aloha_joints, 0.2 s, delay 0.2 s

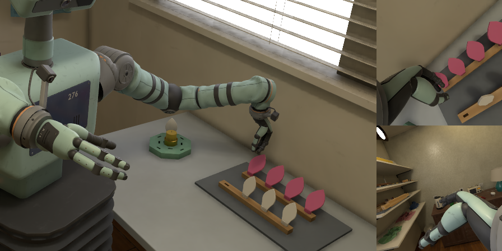R joints -2 107 37 136 70 -59 156, 442 -252 534, 67 64 -38, 73 -66 17, 81, tips 13 -10 103, 18 89 104, 3 90 105. L joints 5 55 24 91 91 -134 113, 350 584 143, -9 -40 -91, -18 -89 41, 14, tips 13 -26 104, 18 -52 105, 3 -52 105. Torso joints 284. Base. Camera 852 -786 937, -43 78 -46, 85 52 9
[0.094, 0.967, 0.417, 1.596, 1.585, -2.345, 1.971, 0.17, 0.013, -0.026, 0.104, 0.018, -0.052, 0.105, 0.003, -0.052, 0.105, -0.042, 1.875, 0.648, 2.377, 1.216, -1.027, 2.716, 1.00, 0.013, -0.010, 0.103, 0.018, 0.089, 0.104, 0.003, 0.090, 0.105, 0.284, 0.000, 0.000, 0.000]

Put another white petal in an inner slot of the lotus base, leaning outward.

[0.196, 0.904, 0.268, 1.631, 1.548, -2.330, 1.986, 0.17, 0.013, -0.026, 0.104, 0.018, -0.052, 0.105, 0.003, -0.053, 0.105, -0.040, 1.872, 0.652, 2.380, 1.222, -1.032, 2.714, 1.00, 0.013, -0.010, 0.103, 0.018, 0.089, 0.104, 0.003, 0.090, 0.105, 0.284, 0.000, 0.000, 0.000]
